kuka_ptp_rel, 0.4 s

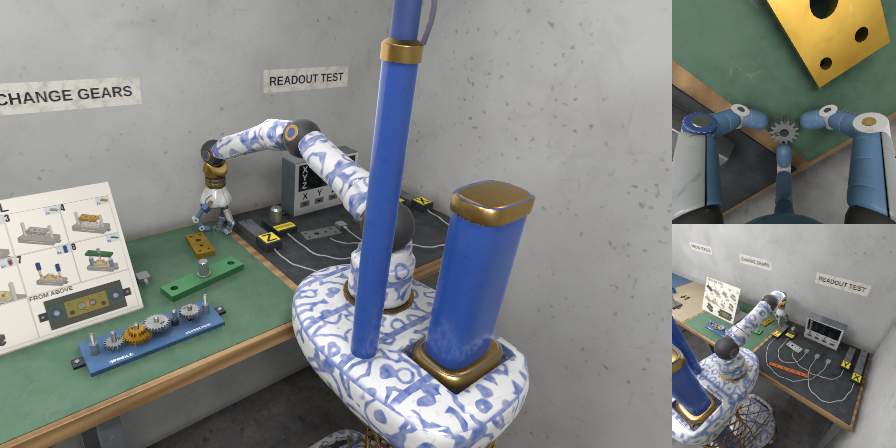R joints 5 68 32 54 -32 65 8, 674 96 -1, 0 1 -100, 96 27 0, 40, tips 0 -28 133, 24 14 132, -24 14 132. Torso joints 584. Base. Camera -533 651 704, 68 -58 -45, -62 -78 7

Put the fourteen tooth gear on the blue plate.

PTP_REL {A1 -0.01, A2 0.03, A3 0.00, A4 -0.07, A5 0.01, A6 0.04, A7 -0.03}
GRIP(28.8)
SET_thumb({thumb_x 0.0, thumb_y 7.2, thumb_z -0.4})
SET_index({index_x -4.3, index_y -3.2, index_z -0.3})
SET_middle({middle_x 4.4, middle_y -2.2, middle_z -0.5})
